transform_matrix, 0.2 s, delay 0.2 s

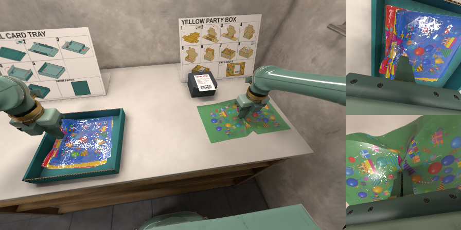R 496 -370 793, -1 0 -100, 7 -100 0, 2. L 465 360 851, -1 0 -100, -3 -100 0, 0. Base. Head -8 53. Camera 169 -10 1293, 60 -8 -80, -14 -99 0
right matrix: 0.998 0.068 -0.006 0.496 0.068 -0.998 -0.003 -0.370 -0.006 0.003 -1.000 0.793; gripper: 0.002
left matrix: 1.000 -0.029 -0.008 0.465 -0.029 -1.000 -0.002 0.360 -0.008 0.002 -1.000 0.851; gripper: 0.000
base: 0.000 0.000 0.000
head: -0.138 0.924

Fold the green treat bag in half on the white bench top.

right matrix: 0.998 0.068 -0.007 0.496 0.068 -0.998 -0.003 -0.369 -0.007 0.003 -1.000 0.792; gripper: 0.001
left matrix: 1.000 -0.030 -0.001 0.467 -0.030 -1.000 -0.001 0.374 -0.001 0.001 -1.000 0.808
head: -0.140 0.924
